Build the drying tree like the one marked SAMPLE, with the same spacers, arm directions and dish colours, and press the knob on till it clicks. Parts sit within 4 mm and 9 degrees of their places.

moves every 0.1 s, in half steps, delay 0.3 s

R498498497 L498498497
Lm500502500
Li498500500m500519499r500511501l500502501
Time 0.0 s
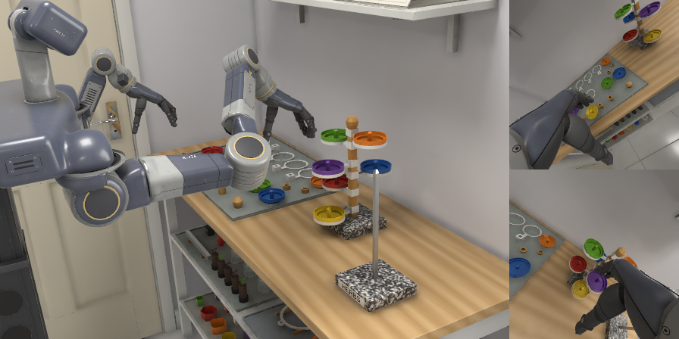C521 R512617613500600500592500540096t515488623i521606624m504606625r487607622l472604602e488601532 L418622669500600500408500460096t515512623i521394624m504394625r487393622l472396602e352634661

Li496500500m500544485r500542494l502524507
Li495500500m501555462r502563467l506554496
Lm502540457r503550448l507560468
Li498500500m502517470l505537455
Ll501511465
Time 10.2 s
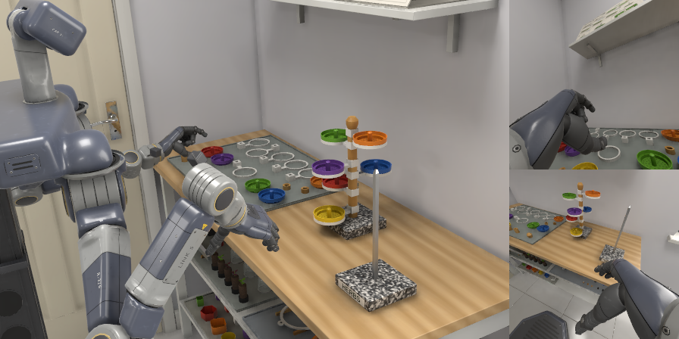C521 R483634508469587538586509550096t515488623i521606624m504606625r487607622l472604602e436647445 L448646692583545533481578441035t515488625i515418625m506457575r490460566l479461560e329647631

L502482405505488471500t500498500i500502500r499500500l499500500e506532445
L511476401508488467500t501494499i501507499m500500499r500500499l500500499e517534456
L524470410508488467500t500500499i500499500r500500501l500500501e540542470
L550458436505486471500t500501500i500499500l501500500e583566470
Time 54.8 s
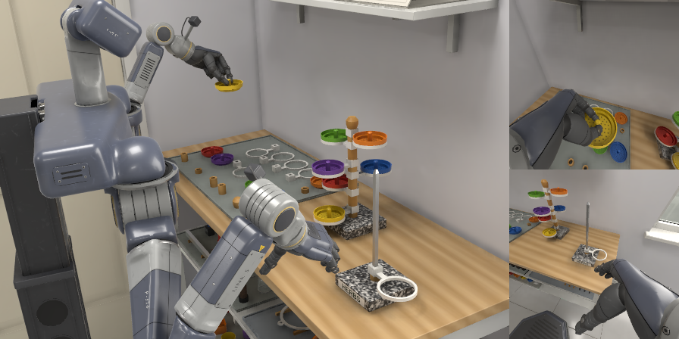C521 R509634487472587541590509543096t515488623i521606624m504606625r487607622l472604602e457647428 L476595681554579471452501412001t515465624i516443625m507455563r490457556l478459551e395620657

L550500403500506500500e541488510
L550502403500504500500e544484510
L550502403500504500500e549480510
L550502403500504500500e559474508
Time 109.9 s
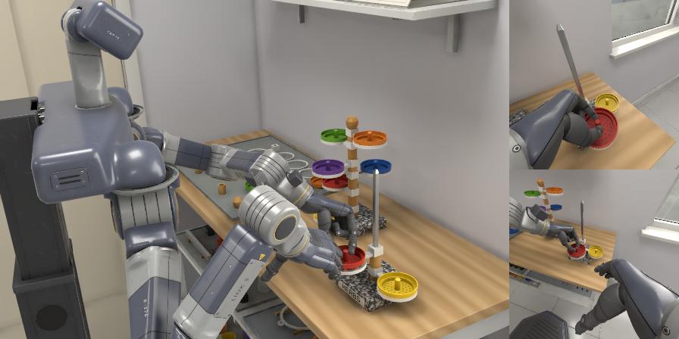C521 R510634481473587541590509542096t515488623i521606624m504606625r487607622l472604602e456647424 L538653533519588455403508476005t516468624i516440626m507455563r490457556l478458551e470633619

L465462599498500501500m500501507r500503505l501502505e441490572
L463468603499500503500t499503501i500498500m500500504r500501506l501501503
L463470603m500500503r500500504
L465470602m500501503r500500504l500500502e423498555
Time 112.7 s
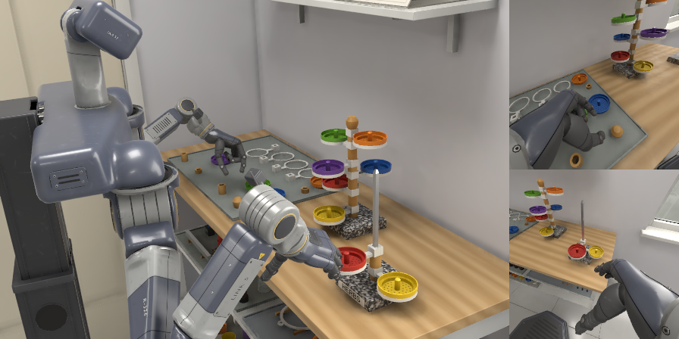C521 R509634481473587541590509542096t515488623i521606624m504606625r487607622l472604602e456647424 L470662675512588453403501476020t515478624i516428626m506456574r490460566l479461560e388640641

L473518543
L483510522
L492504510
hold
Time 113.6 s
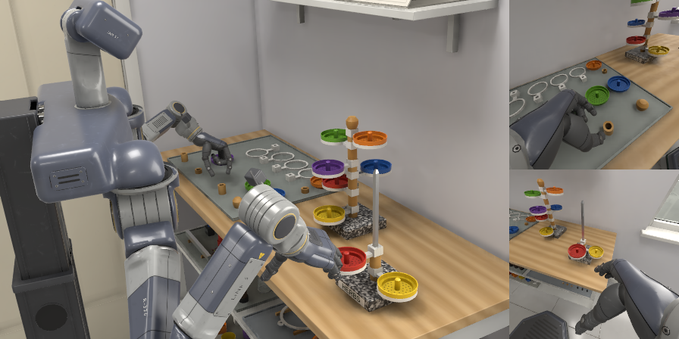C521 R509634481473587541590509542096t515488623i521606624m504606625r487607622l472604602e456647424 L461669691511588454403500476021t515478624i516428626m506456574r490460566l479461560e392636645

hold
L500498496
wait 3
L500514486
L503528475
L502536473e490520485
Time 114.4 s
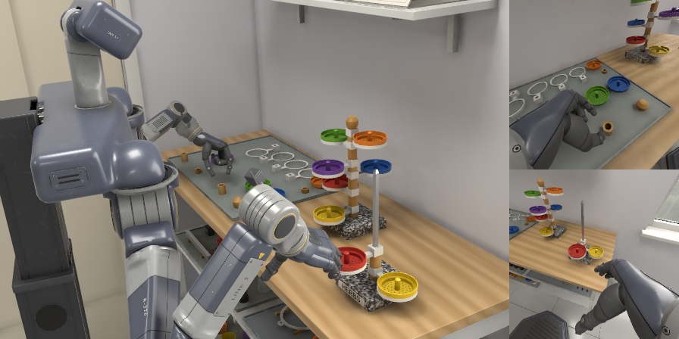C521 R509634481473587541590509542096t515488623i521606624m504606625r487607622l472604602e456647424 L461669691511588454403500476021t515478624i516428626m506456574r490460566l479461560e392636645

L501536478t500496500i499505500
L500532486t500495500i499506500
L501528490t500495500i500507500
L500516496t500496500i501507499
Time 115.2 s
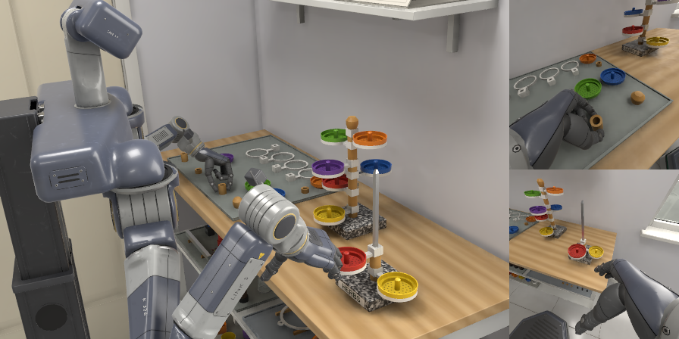C521 R509634481473587541590509542096t515488623i521606624m504606625r487607622l472604602e456647424 L462680685511588454403500476012t515473625i516436626m506456574r490460566l479461560e390642640

L499496498t501491498i501508498
L499470498i501507499m500500497r500500497l501500497
L501442494t501492499m500500497r500500497
L518430472m500500497l500499498
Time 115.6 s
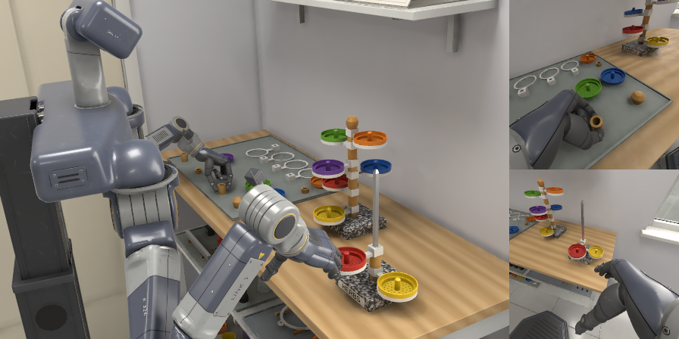C521 R509634481473587541590509542096t515488623i521606624m504606625r487607622l472604602e456647424 L462680685511588454403500476011t515473624i515437625m506456572r490460564l479461558e390643640

L539428450e489494502
L552438432498498501500m500500497r500499498l500499499e492500498
L557446422498496501500e500506496
L563452419e508506497
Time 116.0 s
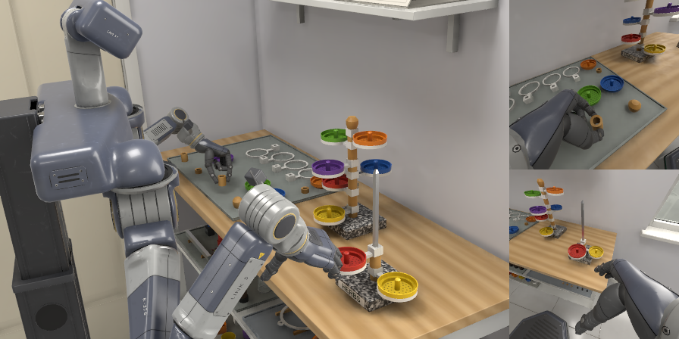C521 R509634482473587541590509542096t515488623i521606624m504606625r487607622l472604602e456647424 L465669681512588455403500476011t515472625i515437626m506456569r490460561l479460555e388641640

L563452419499498498500e514502503
L561452420499496498500e517498508
L561452420500496500500e523492514
L561452420500496500500e530486519
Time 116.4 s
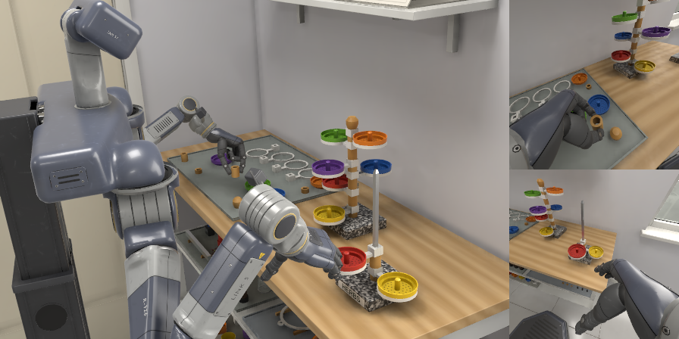C521 R509634481473587541590509542096t515488623i521606624m504606625r487607622l472604602e456647424 L478657665512588455403500474011t515472625i515437626m506456566r490459560l479460554e390641640

L563452419e538482523
L561452420499498498500e545478526
L560452418e552474527
L557452417500498500500e556468526
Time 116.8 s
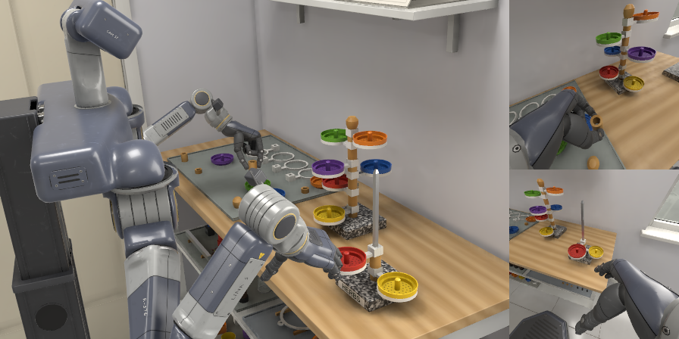C521 R509634481473587541590509542096t515488623i521606624m504606625r487607622l472604602e456647424 L492647647513588455404500472011t515472625i515437626m506456566r490459560l479460554e396638644

L556454416e562464525
L555454414499500498500e572460521
L554454412e576460516
L551454412499502498500e580456511
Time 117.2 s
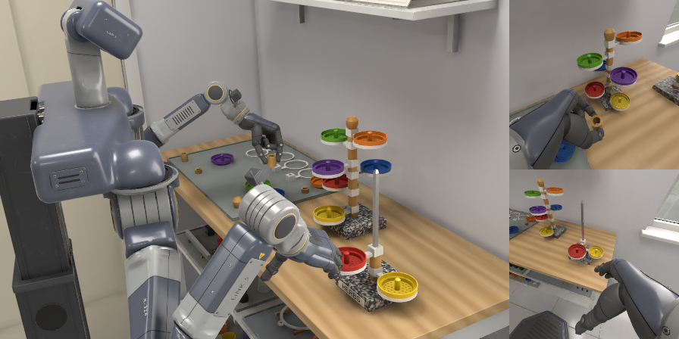C521 R510634481473587541590509542096t515488623i521606624m504606625r487607622l472604602e456647424 L505637629513588455404499471011t515472625i515437626m506456566r490459560l479460554e408631650

L548456411500504500500e586454506
L547456409500504500500e589450499
L547456409499504498500e590450489
L547456409499504498500e589452480
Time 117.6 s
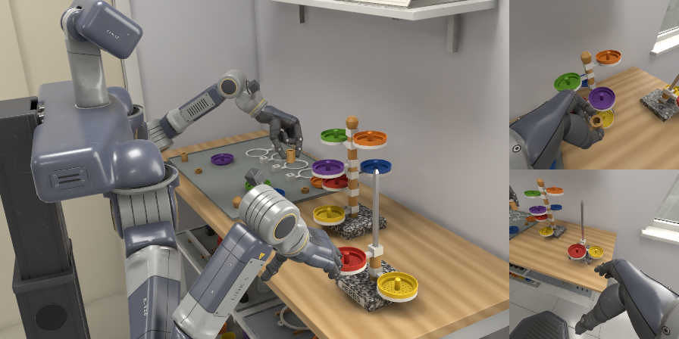C521 R510634481473587541590509542096t515488623i521606624m504606625r487607622l472604602e456647424 L517627610513588455404500472011t515472625i515437626m506456566r490459560l479460554e426621653

L547456409500506500500e589452473
L546458408500506500500e588452464
L546458408499504498500e582456458
L545456409499504498500e578454451
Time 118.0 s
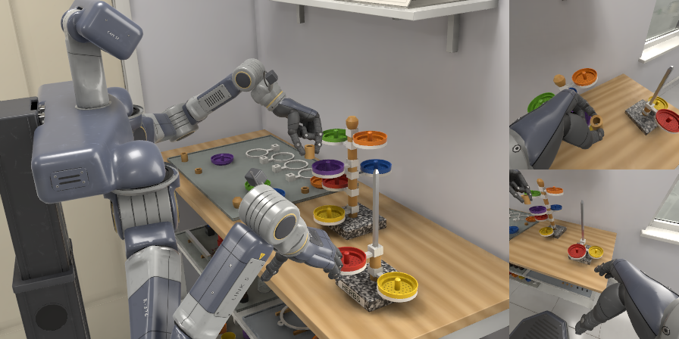C521 R510634481473587541590509542096t515488623i521606624m504606625r487607622l472604602e456647424 L528617590511588454403500476011t515472625i515437626m506456566r490459560l479460554e445610649

L546456410499506498500e576454441
L547458409499506498500e572456434
L546464408499506498500e568462427
L548476407502510499500e560472425
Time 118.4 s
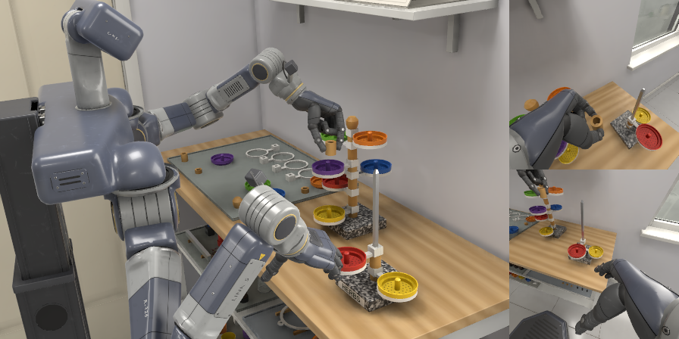C521 R510634481473587541590509542096t515488623i521606624m504606625r487607622l472604602e457647424 L539608570509588454402499480011t515472625i515437626m506456566r490459560l479460554e463600638

L547486409502512499500e555482421
L538502429499514498500e541496437
L526514451499512498500e524506459
L511514476499508498500
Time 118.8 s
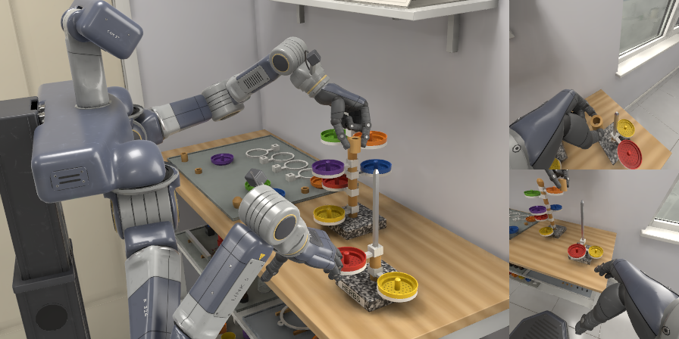C521 R510634481473587541590509542096t515488623i521606624m504606625r487607622l472604602e456647424 L550602550506589454401500486011t515472625i515437626m506456566r490459560l479460554e477593622

L503504493
hold
hold
hold
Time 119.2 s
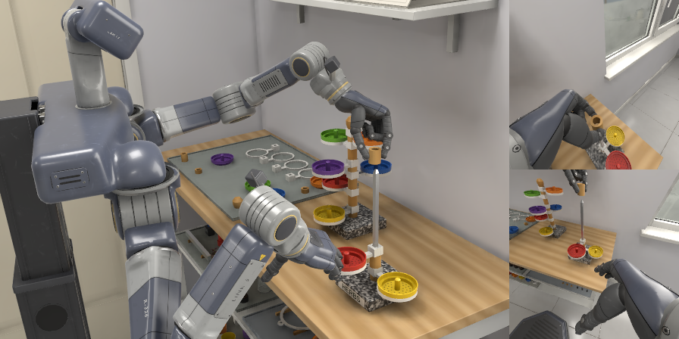C521 R510634481473587541590509542096t515488623i521606624m504606625r487607622l472604602e456647424 L555604540503588453400500494011t515472625i515437626m506456566r490459560l479460554e480594616

hold
hold
L493500504
hold
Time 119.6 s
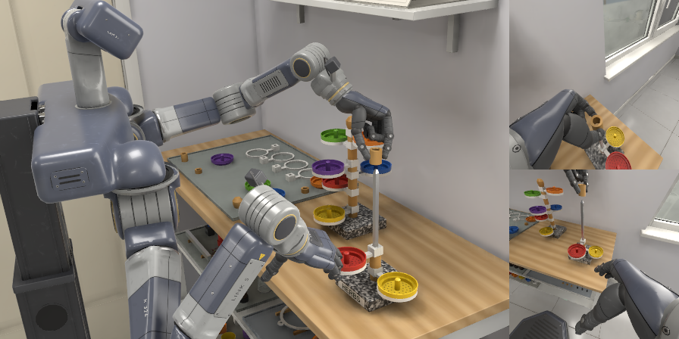C521 R510634481473587541590509542096t515488623i521606624m504606625r487607622l472604602e456647424 L556604540503588453400500494011t515472625i515437626m506456566r490459560l479460554e480594616

L496498505
hold
L498498501
L497500499t500491498i502510497r500499499l500500499
L498512501t500487496i502514495m500500499
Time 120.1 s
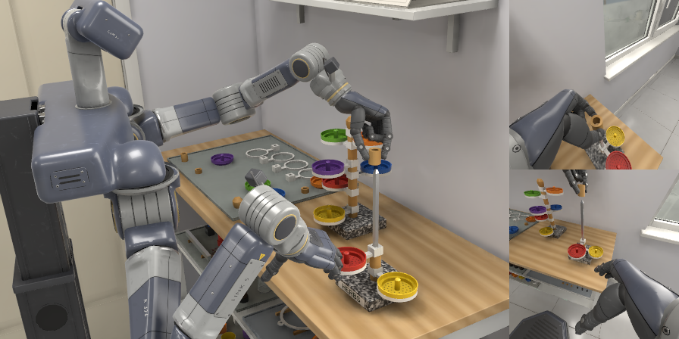C521 R510634481473587541590509542096t515488623i521606624m504606625r487607622l472604602e456647424 L555604540503588453400500494011t515472625i515437626m506456566r490459560l479460554e480594617

L497528502t500485496i502515495m500499498r500499498l500499498
L498536504t501485496m500499498
L499540503m500500498r499499498l500499498
L498556501m500500498e494532509
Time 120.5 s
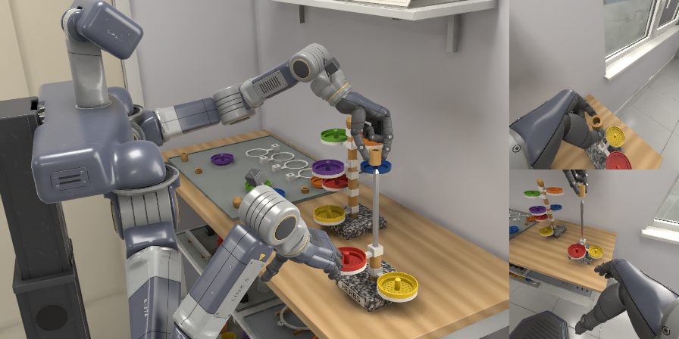C521 R510634481473587541590509542096t515488623i521606624m504606625r487607622l472604602e456647424 L555606540503588453400500494010t514473624i516438626m506456566r490458559l478460553e480596617

L496576500e493542511
L497590502e490550514
L497598502e489556509
L497602502e486558508
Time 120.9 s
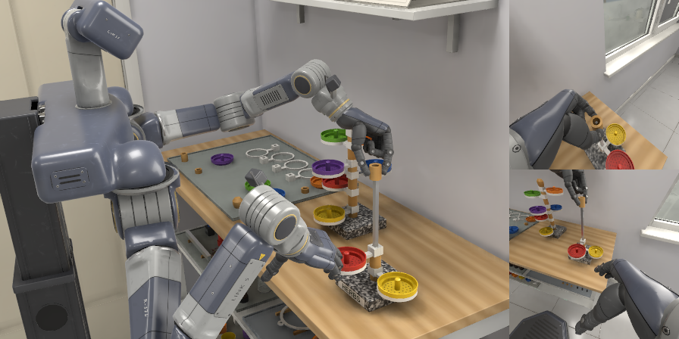C521 R510634481473587541590509542096t515488623i521606624m504606625r487607622l472604602e456647424 L556617540503588453400500494011t514472624i515438626m506455563r490457557l478458551e479603619

L496598500e487552506
L496582500
L497562502
L497544502
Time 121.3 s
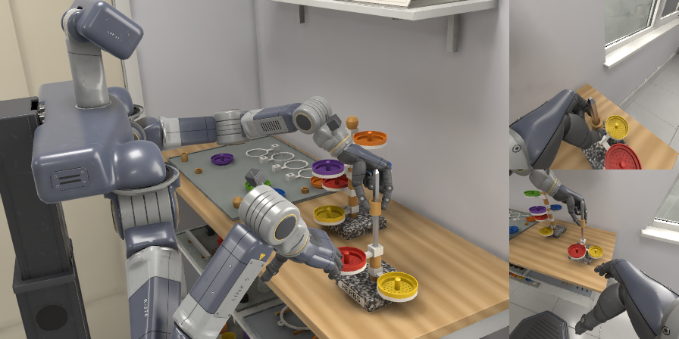C521 R510634481473587541590509542096t515488623i521606624m504606625r487607622l472604602e456647424 L556639540503588453400500494011t514472624i515438626m506455563r490457557l478458551e476615621

L497530502
L496514500
hold
hold
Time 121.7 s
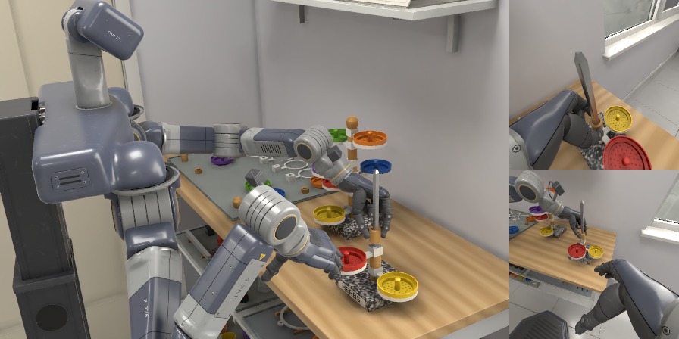C521 R510634481473587541590509542096t515488623i521606624m504606625r487607622l472604602e456647424 L556652540503588453400500494011t514472624i515438626m506455563r490457557l478458551e475621621

L497496502t502489498i502511497
L497494502t501496499i501504499
Lt500501500i500499500
L496492505t500502500i500498500
L496480524t500503500i500498500
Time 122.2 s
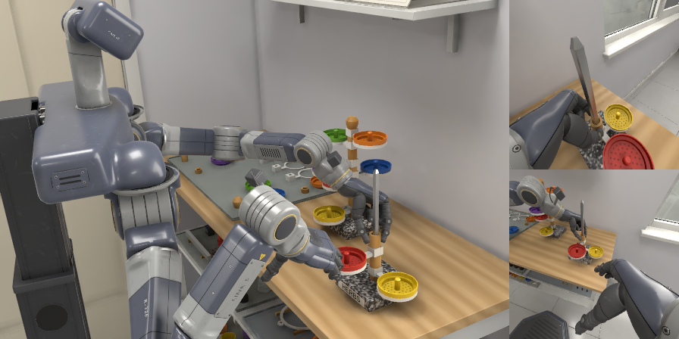C521 R510634481473587541590509542096t515488623i521606624m504606625r487607622l472604602e456647424 L556653540503588453400500494011t515472625i515437626m506455563r490457557l478458551e474621621

L490468549t500505500i500497500e482484532
L468472569498492501500t500506500i499492499m500501505r500500502l501502502e461492555
L443488583498482501500t500503500m500501504r500502506l501502503e445508563
L425506580497474499500i500496500m500502508l501502506e430524565
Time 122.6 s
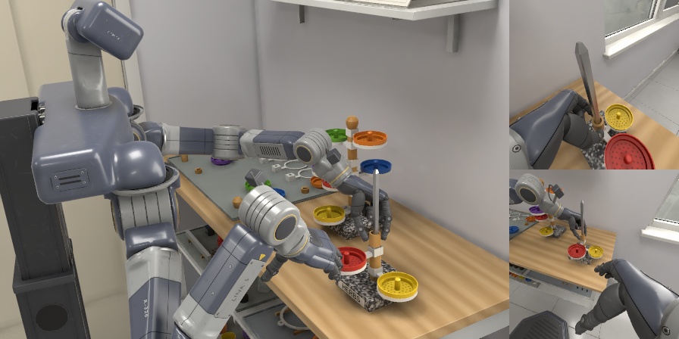C521 R510634481473587541590509542096t515488623i521606624m504606625r487607622l472604602e456647424 L555650544503588453400500494015t515475624i515435626m506455563r490457557l478458551e473620624

L413516573497470499500i500499500m500500506r500500502e421532559
L410522568497470499500m500500506r500500502l500500503e416538550
L410524568497470499500m500500502r500500502l500500502e410538542
L411526569498468501500m500500502e406538535
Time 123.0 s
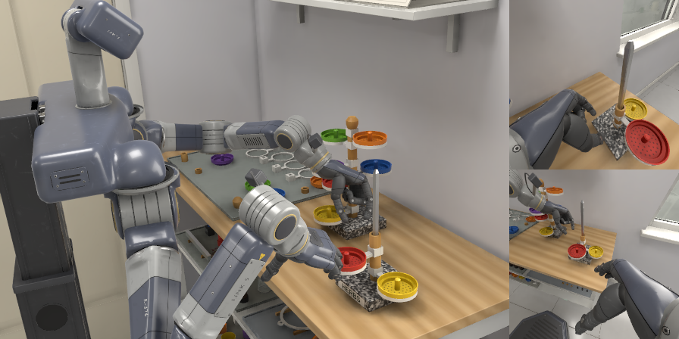C521 R509634481473587541590509542096t515488623i521606624m504606625r487607622l472604602e456647424 L543649560511588453402501479021t514479624i515427626m506457569r490459562l479461556e458624638

L412524571498468501500r500500502l501500502e401538526
L420522576497466499500e398536518
L429520582497464499500e398532509
L446516588497462499500r500501501e407526501
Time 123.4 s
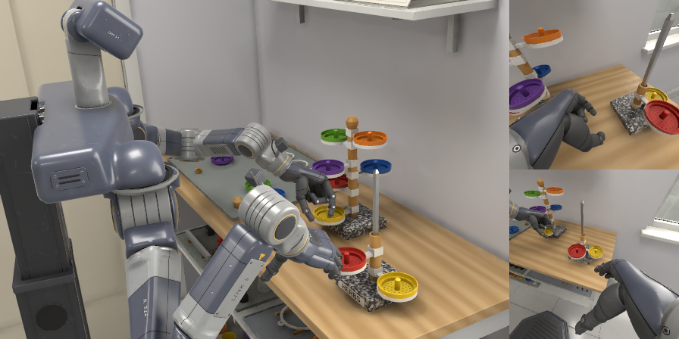C521 R510634481473587541590509542096t515488623i521606624m504606625r487607622l472604602e456647424 L524654575522587455410500457021t514479624i515427625m506457573r490459564l478461559e437632646

L464512590497462499500e422518496
L483508590499462498500e443514495
L496506592499462498500e464510494
L510502592499462498500e483506496
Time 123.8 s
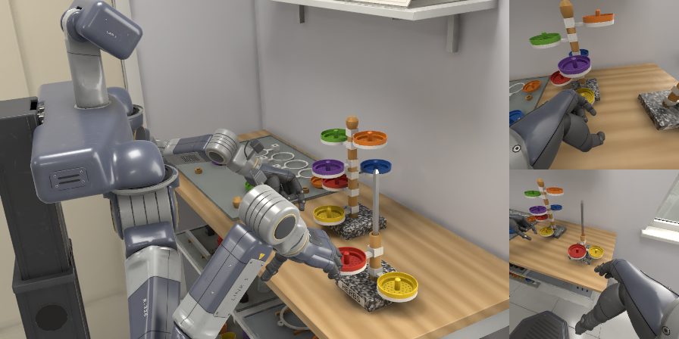C521 R509634481473587541590509542096t515488623i521606624m504606625r487607622l472604602e456647424 L512657594535585461425500434022t514479624i515427625m506457574r490460566l479461560e416638647

L520498593498462497500i500501500e498504497
L525498593498462497500e511502498
L526498595498462497500e518502498
L528496594501460497500e524500501
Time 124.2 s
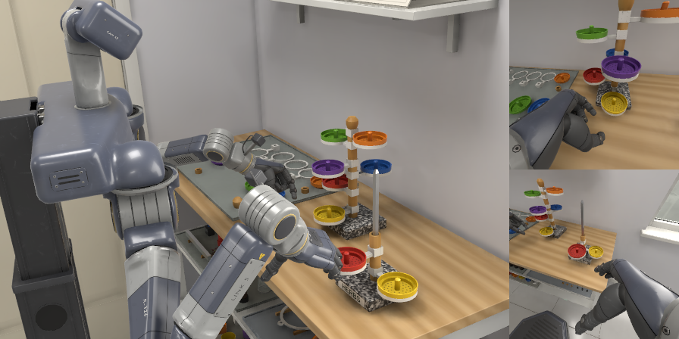C521 R510634481473587541590509542096t515488623i521606624m504606625r487607622l472604602e456647424 L513658614546584471447500415022t514479624i515427625m506457574r490460566l479461560e411640646

L526496592501460497500e532496502
L528496591500462496500e533494503
L529496593500462496500e535492504
L529496593501462497500e542488502
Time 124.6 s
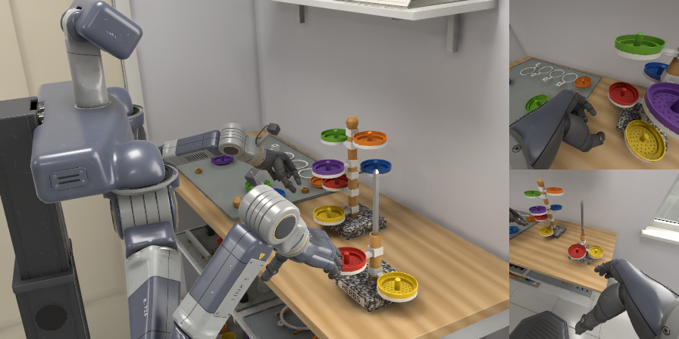C521 R510634481473587541590509542096t515488623i521606624m504606625r487607622l472604602e456647424 L519658635554583485474500404021t514479624i515428625m506457574r490460566l479461560e416640646

L528496594502462496500e546486502
L529496593501462494500e548484501
L528496591501462494500e552480501
L525496581502466496500e553478498
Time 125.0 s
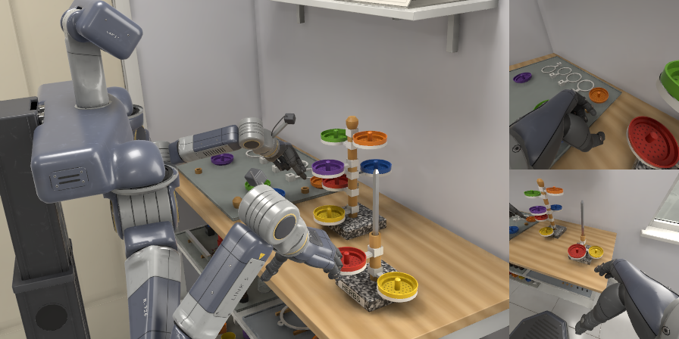C521 R510634481473587541590509542096t515488623i521606624m504606625r487607622l472604602e456647424 L526657657558581501502499400021t514479624i515428625m506457574r490460566l479461560e424637647

L523498571502470496500e549480495
L516496552501478497500
L507498531502486499500
hold
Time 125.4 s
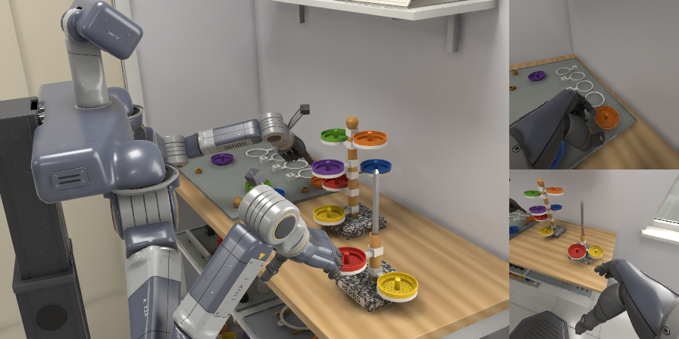C521 R510634481473587541590509542096t515488623i521606624m504606625r487607622l472604602e456647424 L532657676558579517528500404021t514479624i515428625m506457574r490460566l479461560e435633646

L499498503
hold
hold
hold
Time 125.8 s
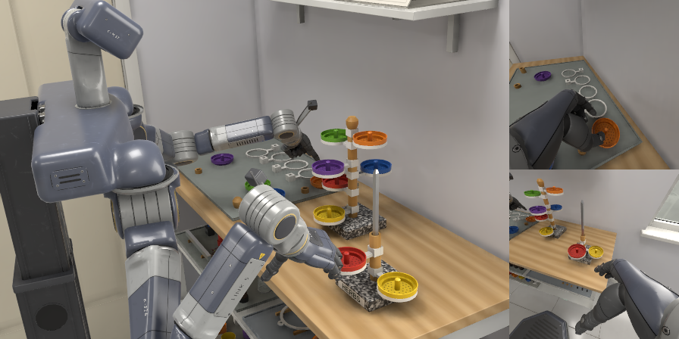C521 R509634481473587541590509542096t515488623i521606624m504606625r487607622l472604602e456647424 L534657683557579523537500407021t514479624i515428625m506457574r490460566l479461560e438632646

hold
L498500497
L500500496
hold
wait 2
